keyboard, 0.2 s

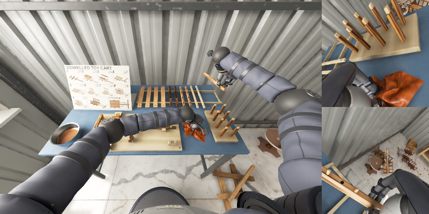R 370 388 547, 0 100 0, 97 0 26, 12, tips 15 33 124, 24 60 125, 6 60 125, -10 43 56, -22 42 51. L 206 563 353, 0 100 0, -82 0 -58, 0, tips 15 -38 125, 21 -51 126, 5 -49 126, -12 -47 122, -28 -88 110. Base. Camera 579, 0 73 69, 100 0 0

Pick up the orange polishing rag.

R> a30 r6 s19 k3 q4 j5 x11 L> a1 r27 s1
